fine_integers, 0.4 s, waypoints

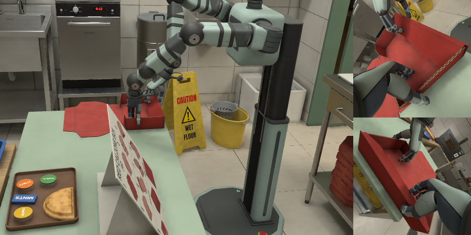R 454 -50 910, -5 -1 -100, 98 17 -5, 39, tips 13 18 104, 18 67 105, 3 73 105, -10 68 102. L 557 107 887, -2 32 -95, -4 95 32, 65, tips 13 2 105, 18 -76 108, 4 -77 105, -10 -77 102. Base. Camera 742 1654 1674, -20 -88 -44, -98 20 5
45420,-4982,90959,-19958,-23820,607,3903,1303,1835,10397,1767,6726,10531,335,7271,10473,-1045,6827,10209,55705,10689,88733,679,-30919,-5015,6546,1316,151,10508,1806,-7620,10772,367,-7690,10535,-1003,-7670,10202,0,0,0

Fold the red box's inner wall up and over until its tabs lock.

45176,-5007,90505,-19884,-23771,806,4240,1248,904,10490,1774,6504,10527,338,6589,10545,-1043,6564,10211,55412,11020,87426,684,-30780,-5526,6581,1232,-57,10521,1756,-8374,10569,367,-7574,10536,-1008,-7649,10203,-10,-17,-1
